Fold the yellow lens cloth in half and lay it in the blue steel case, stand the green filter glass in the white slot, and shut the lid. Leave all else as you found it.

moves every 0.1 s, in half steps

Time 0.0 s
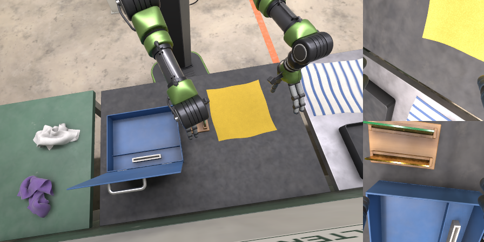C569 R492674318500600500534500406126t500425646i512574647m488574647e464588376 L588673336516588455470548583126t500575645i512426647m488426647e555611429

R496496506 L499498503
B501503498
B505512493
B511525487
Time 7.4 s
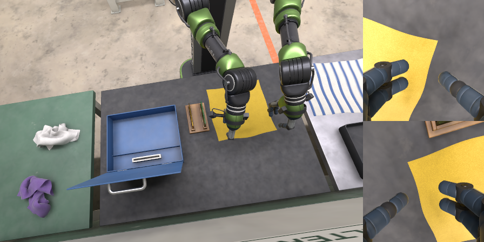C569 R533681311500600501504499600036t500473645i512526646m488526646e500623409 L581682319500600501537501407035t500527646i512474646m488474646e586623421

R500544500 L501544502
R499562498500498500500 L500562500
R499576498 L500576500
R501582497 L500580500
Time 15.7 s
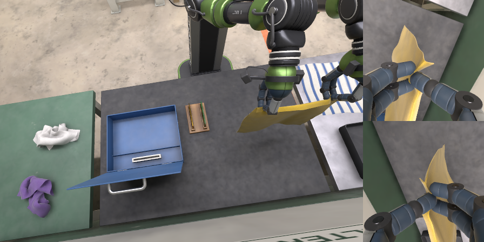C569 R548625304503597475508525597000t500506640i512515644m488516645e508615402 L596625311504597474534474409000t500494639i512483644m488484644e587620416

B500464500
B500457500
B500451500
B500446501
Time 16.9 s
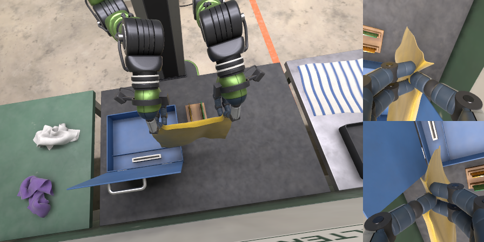C569 R472625294504597475507525597000t500506640i512515644m488516645e435615391 L519625300504597474534474409000t500494639i512483644m488484644e514620406

B500433500
B500435500
B500439500
B500444500
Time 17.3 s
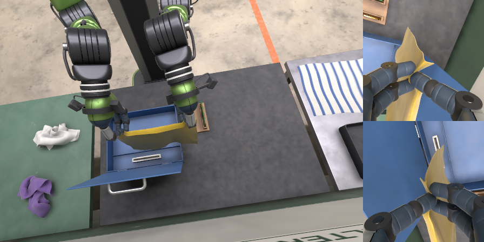C569 R445625290504597475507525597000t500506640i512515644m488516645e408615387 L492625297504597474534474409000t500494639i512483644m488484644e487620402

B500450500
B500456500
B500463500
B500470500
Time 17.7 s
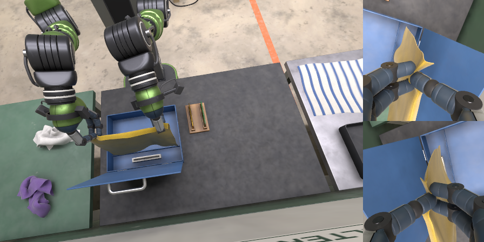C569 R427625287504597475507525597000t500506640i512515644m488516645e389615385 L475625294504597474534474409000t500494639i512483644m488484644e468620399

B500477501
B500485500
B500493500
hold
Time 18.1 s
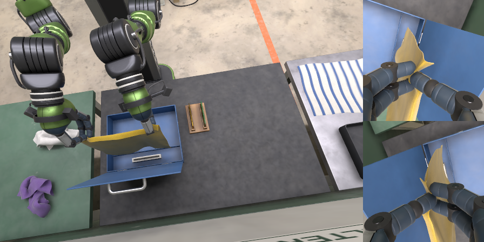C569 R422625286504597475507525597000t500506640i512515644m488516645e382615384 L469625293504597474534474409000t500494639i512483644m488484644e461620398

hold
hold
hold
hold
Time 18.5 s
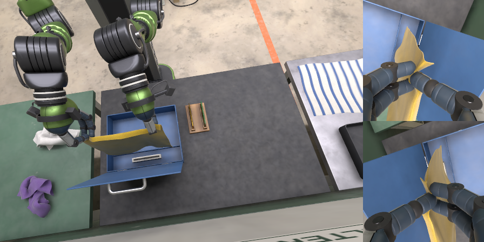C569 R423625287503597475507525597000t500506640i512515644m488516645e382615384 L471625293504597474534474409000t500494639i512483644m488484644e461620398

hold
R497502504 L497502504
R499508507 L499508507
R499522516 L499522516
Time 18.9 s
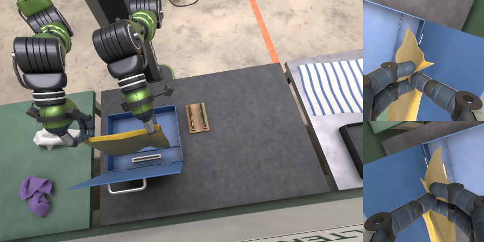C569 R422626287504597475507525597000t500506640i512515644m488516645e382615384 L470626294504597474534474409000t500494639i512483644m488484644e461620398

R498536523503500501500 L498536523503500501500
R494556534 L496554533
R493568541504500500500 L495568540505500502500
R490580549504500500500 L494578547505500502500
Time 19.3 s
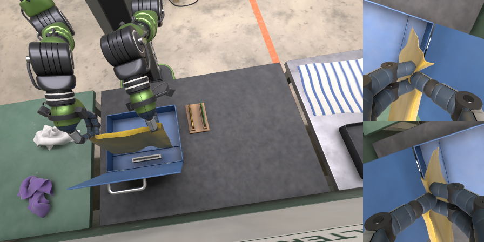C569 R422635292503597476507523597000t500506640i512515644m488516645e380619388 L470635299503597476534476409000t500494639i512483644m488484644e461624404

R490580553504500500500 L493582554507502501500
R490580558504502500500m500480491 L493580559
R492578562505500502500 L493578563506500499500
R492576566505500502500 L492576566504500500500
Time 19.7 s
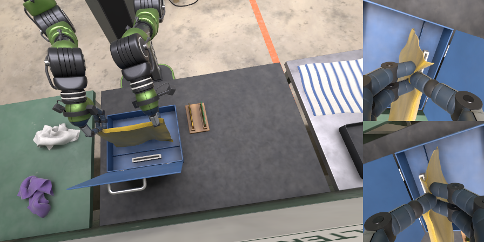C569 R421648301503598479507521598000t500506640i512515644m488516645e375625397 L468648308503598479534479408000t500494639i512483644m488484644e460629414

R491574569505500502500 L491574569505500502500
R489574570506500499500 L491574571505500502500
R489572570 L490572571
R489572570504500500500 L490572571504500500500
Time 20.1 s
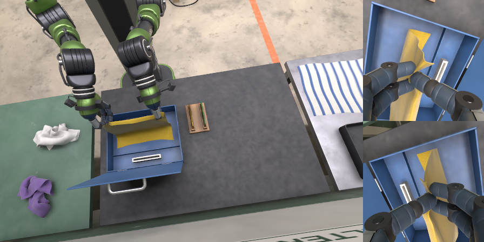C569 R419660312503598482507518598000t500506640i512515644m488516645e371629406 L467660319502598482534482408000t500494639i512483644m488484644e460633426

R489572570505500502500 L490572571506500499500
R490572571 L491570569
R491570569504500500500 L492568568504500500500
R491562560504500500500 L493562561504500500500
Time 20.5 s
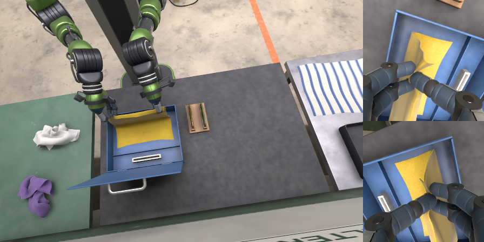C569 R418671323502599484507516598000t500506640i512515644m488516645e365632415 L465671329502599485534485407000t500494639i512483644m488484644e460635438

R491552551504500500500 L494552552
R493536537 L496536537503500501500
R496524524 L496524524
hold
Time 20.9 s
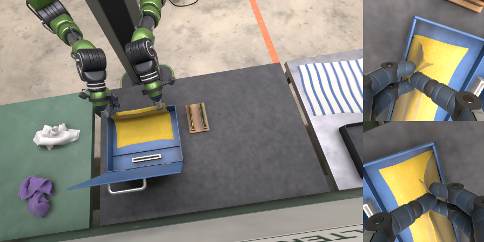C569 R417677328502599486507514599000t500506640i512515644m488516645e362634420 L465677335502599486534486407000t500494639i512483644m488484644e460635445

hold
hold
hold
R499500498 L501500497
R499502489 L502502490
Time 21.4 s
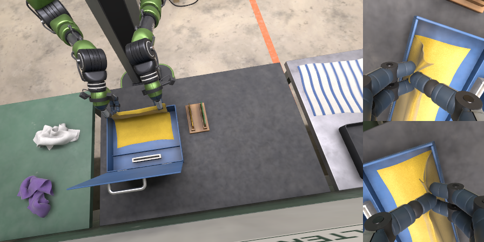C569 R417678329502599486507514599000t500506640i512515644m488516645e362634420 L465678335502599486534486407000t500494639i512483644m488484644e460635445

R502510472 L503510474
R504518456502502499500 L506520457
R505534440 L507534441
R507544430 L509544431
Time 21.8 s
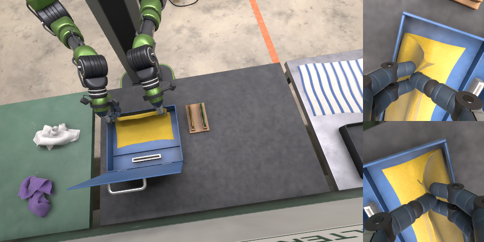C569 R418680323502599486508513599000t500506640i512515644m488516645e365633416 L465681330502599486534486407000t500494639i512483644m488484644e460635440

R509556429 L510554429500500500500
R508560432 L509560431
R507562439 L508562438500500500500
R506560446 L506562448
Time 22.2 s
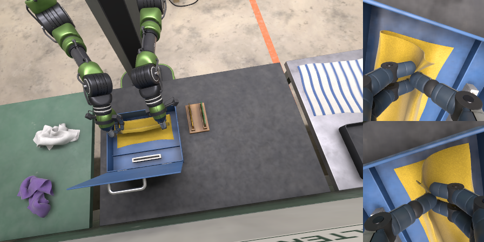C569 R419690311502599487508513599000t500506640i512515644m488516645e370629407 L467690318502599487534487407000t500494639i512483644m488484644e460633429

R504556456 L506556457
R502548468 L505548469
R501534479 L503534479
R499520489 L501520488
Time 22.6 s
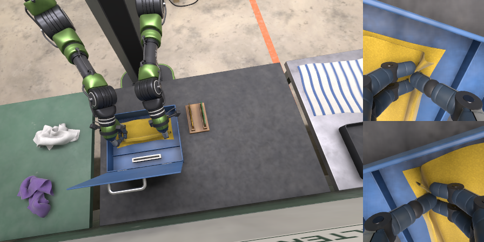C569 R420698305502599487508513599000t500506640i512515644m488516645e373626400 L468698312502599487534487407000t500494639i512483644m488484644e460631421

R499508494
R497504499
hold
hold
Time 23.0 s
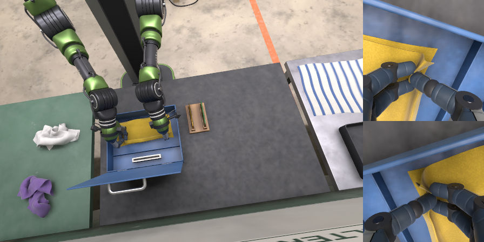C569 R420700304502599487508513599000t500506640i512515644m488516645e374626399 L468700311502599487534487407000t500494639i512483644m488484644e460631420

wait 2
Rt500516489i500483494m500482493 Lt500485489i500517494m500518493
Rt500499498i500492498m500491497 Lt500501498i500509498m500510497
Rt500479505i500502502m500501501 Lt500521505i500500502m500499501
Rt500473506i500506502m500505502 Lt500527506i500496502m500495502
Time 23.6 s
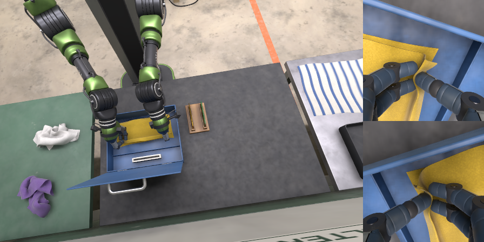C569 R420700304502599487508513599003t500495642i512515645m488515645e374626399 L468700311502599487534487407002t500504642i512484645m488485645e460631420

Rt500473505i500508502m500508502 Lt500527505i500493502m500493502
Rt500487502i500505501m500505501 Lt500514502i500495501
Rt500496500 Lt500504501
Rt500501500 Lt500499500
hold
R499494503 L498494501
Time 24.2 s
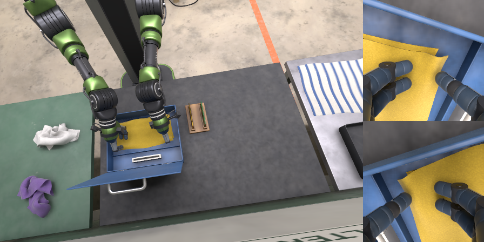C569 R420700304502599487508513599027t500477645i512521646m488521647e374626399 L468700311502599487534487407026t500523645i512479646m488479646e460631420

R499486503 L498486501
R499472503 L499474503
R500454504 L500458504
R499434507 L499438507
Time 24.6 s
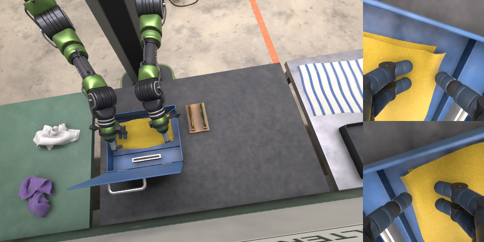C569 R420696304502599487508513599026t500478646i512521646m488521647e373626400 L468697311502599487534487407026t500522645i512479646m488479646e460631421

R493418514 L501422511500498500500
R486406522 L507410519503492501500
R471408532500502500500 L521414525506480504500
R452420543500504500500 L540424534510464506500
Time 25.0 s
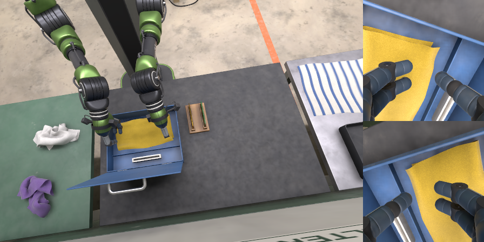C569 R418683307502599486508513599026t500478646i512521646m488521647e371628404 L469684313502599487537488408026t500522645i512479646m488479646e461632423

R432438552500506500500 L559444541513448509500
R417452559502508499500 L577462545516432510500
R407462564502510499500 L586474550516422510500
R400468565502510499500 L591482552515416508500
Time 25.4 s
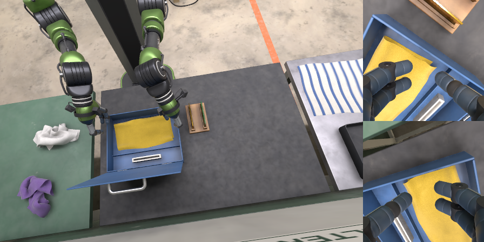C569 R406674315502599486512513598026t500478646i512521646m488521647e363632414 L480676320499600495566497425026t500522645i512479646m488479646e462631422

R401470567500510500500 L594484553514412507500
R401470567500510500500 L591486552511410504500
R408472564500510500500 L590486550507410501500
R420476556500508500500 L588488549505412497500
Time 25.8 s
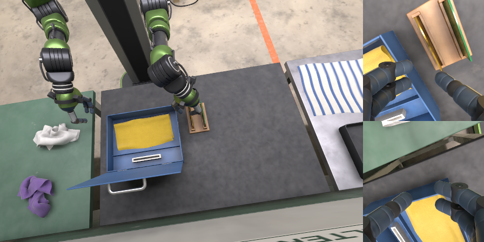C569 R391669325502599486518513598026t500478646i512521646m488521647e355635426 L494674328496600500593504464026t500522645i512479646m488479646e466630419

R437480543500506500500 L581490545504418494500
R458486529500504500500 L570490540503428492500
R475492517 L553492532501444493500
L535494523500464496500
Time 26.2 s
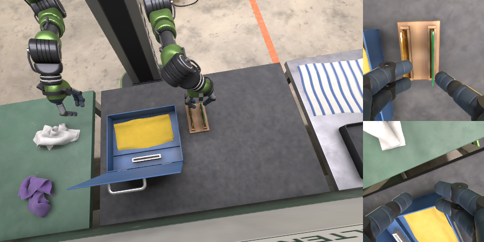C569 R383667331502599486520513597026t500478646i512521646m488521647e351635433 L506673335499600500600501505026t500522645i512479646m488479646e468629417

L519496513501480497500
hold
hold
hold
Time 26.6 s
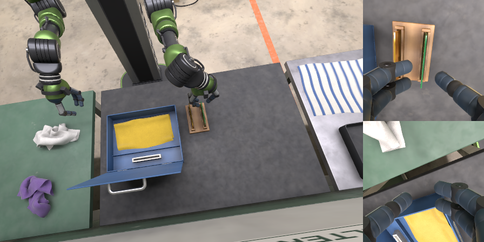C569 R382667331502599486521513597026t500478646i512521646m488521647e351635433 L509672336500600500599500514026t500522645i512479646m488479646e469629417

hold
L499506503t500495500i500504500m500505500
L499518503
L500540504t500495500i500504500m500505500
L498562505500498500500t500497499m500502499
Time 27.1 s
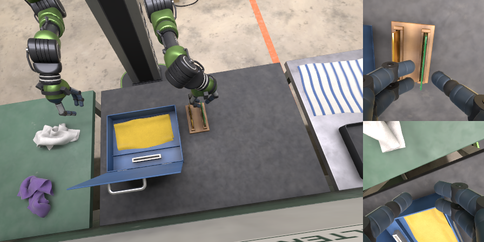C569 R382667331502599486521513597026t500478646i512521646m488521647e351635433 L509675337500600500599500514018t500518645i512482646m488483647e469629417

L498576505t500489496i500508497m500508497
L498582505t500497499i500502499m500502499
L497576504t500493497i500506498m500506498
L499562503t500506503i500498502m500497502
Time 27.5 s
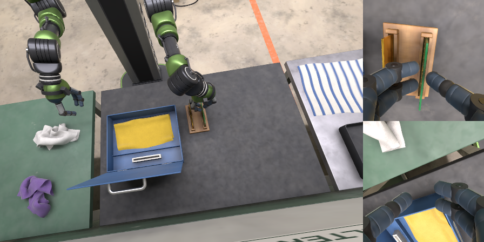C569 R382667331502599486521513597026t500478646i512521646m488521647e351635433 L509688337500600501599500515007t500511643i512487645m488488645e469629418

L499544503
L499526503
L499512503
hold
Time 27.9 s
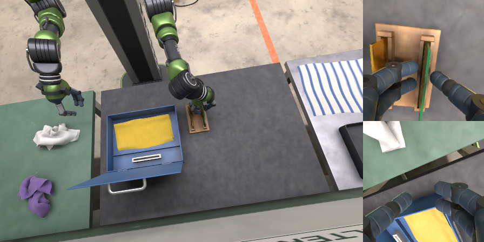C569 R382667331502599486521513597026t500478646i512521646m488521647e351635433 L509694337500600500599500515014t500517646i512485647m488485647e469629418

hold
hold
Lt500497500i500502500m500502500
Lt500494500i500505500m500505500
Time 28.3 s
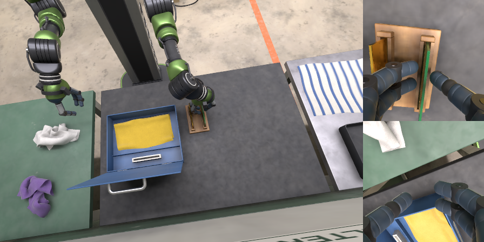C569 R382667331502599486521513597026t500478646i512521646m488521647e351635433 L509694337500600500599500515012t500515646i512486647m488486647e469629418

Lt500494500i500505500
Lt500494500i500505500m500505500
Lt500494500i500505500m500505500
Lt500494500i500505500m500505500
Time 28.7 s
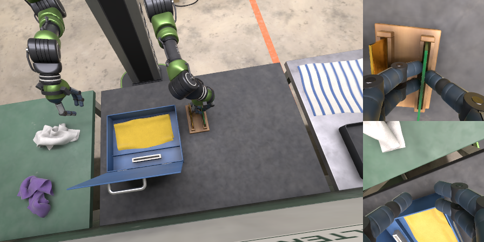C569 R382667331502599486521513597026t500478646i512521646m488521647e351635433 L509694337500600500599500515001t500509646i512491647m488491647e469629418

Lt500499500i500501500m500503500
Lt500495497i500504498m500504498
Lt500490494i500507496m500507496
Lt500485492i500510495m500510495
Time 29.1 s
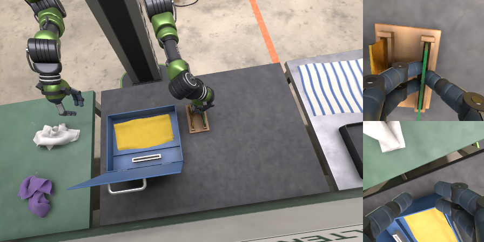C569 R382667331502599486521513597026t500478646i512521646m488521647e351635433 L509694337500600500599500515000t500507645i512492647m488492647e469629418

Lt500487493
Li500510496
L499494503
L499484503
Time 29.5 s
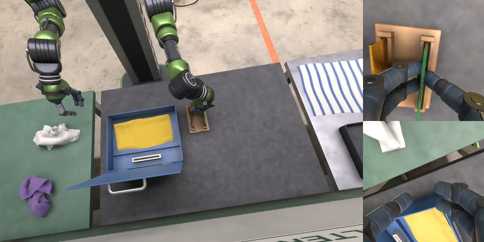C569 R382667331502599486521513597026t500478646i512521646m488521647e351635433 L509693337500600500599500515000t500507645i512492646m488492646e469629418

L499470503
L498450501
L498430501500502500500
L490416494500508500500
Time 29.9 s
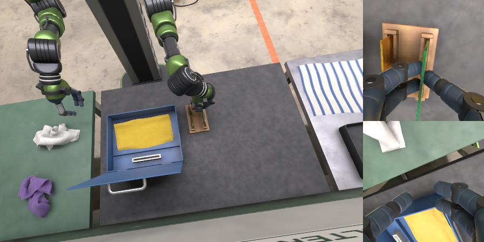C569 R382667331502599486521513597026t500478646i512521646m488521647e351635433 L509686337500600500599500514000t500507645i512492646m488492646e469630418

L478410486501518502500
L458422471502534504500
L437440457501552506500
L419464441501568506500
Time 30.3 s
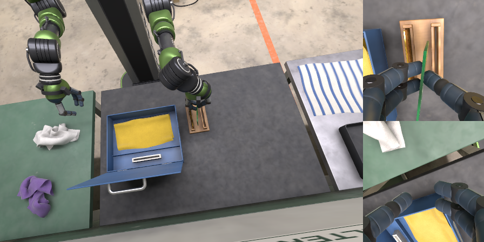C569 R382667331502599486521513597026t500478646i512521646m488521647e351635433 L502674332498600501600502495000t500507645i512492646m488492646e468629417

L407480429500578504500
L397490423499584503500
L392496421496588502500
L389498420493588499500
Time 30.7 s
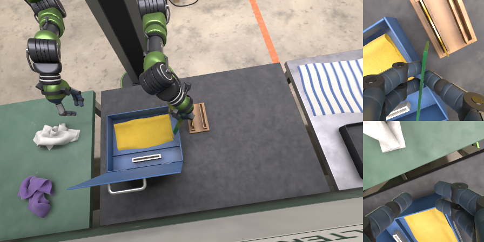C569 R382667331502599486521513597026t500478646i512521646m488521647e351635433 L486673319497600502587504450000t500507645i512492646m488492646e464628413

L386498419490588498500
L385496417487588495500
L383498416484588494500t500489495m500510495
L384500415480584492500
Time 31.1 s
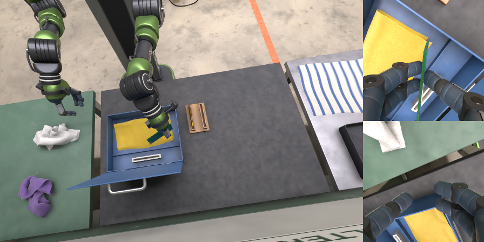C569 R382667331502599486521513597026t500478646i512521646m488521647e351635433 L468672305500600497553497415000t500507645i512492646m488492646e460626409

L388504418480580490500
L404514428480566492500
L424526439483552493500
L450542455487534495500
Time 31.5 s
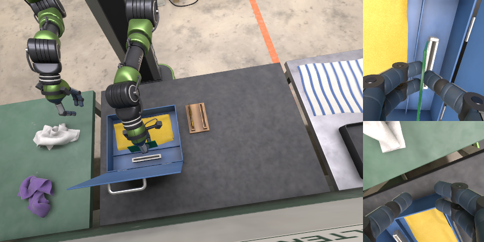C569 R382667331502599486521513597026t500478646i512521646m488521647e351635433 L453675293503599487519487403000t500507645i512492646m488492646e456624404

L474554468492520497500
L490558478
L499554485
L502540490
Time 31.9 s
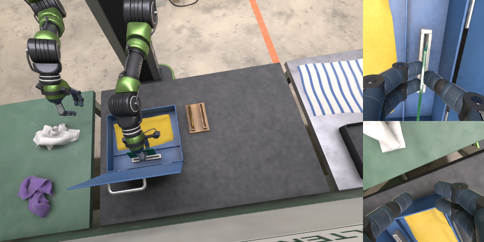C569 R382667331502599486521513597026t500478646i512521646m488521647e351635433 L451684289503599485513485402000t500507645i512492646m488492646e455622401

L502526495498500501500
L500514500
hold
hold
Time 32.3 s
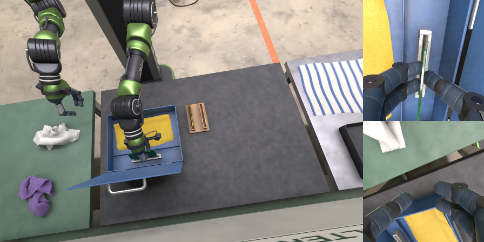C569 R382667331502599486521513597026t500478646i512521646m488521647e351635433 L451687288503599484513484402000t500507645i512492646m488492646e455621400

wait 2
L501500502
hold
L504502503
L506506504
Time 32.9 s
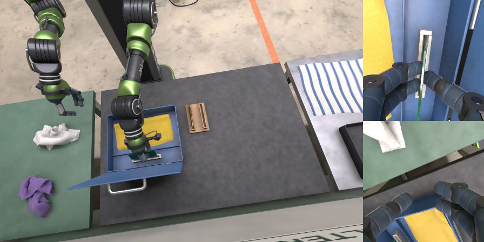C569 R382667331502599486521513597026t500478646i512521646m488521647e351635433 L451687288503599484513484402000t500507645i512492646m488492646e455621400

L507510506
L506512504
L504512503i500511495
L502512504
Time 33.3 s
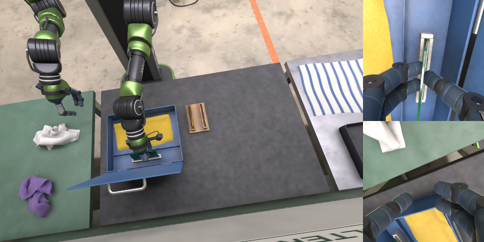C569 R382667331502599486521513597026t500478646i512521646m488521647e351635433 L452689289503599484513484402000t500507645i512492646m488492646e456621400

L501512502
L501512502
L502512499
L502512499
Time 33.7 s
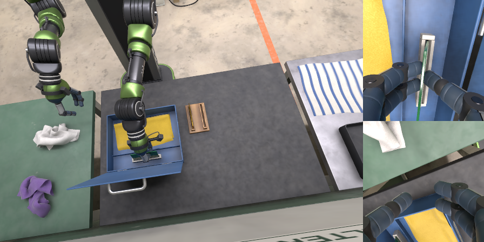C569 R382667331502599486521513597026t500478646i512521646m488521647e351635433 L452691289503599484513484402000t500507645i512492646m488492646e456621399

L501512497
L500512496
L501510493
L501510493
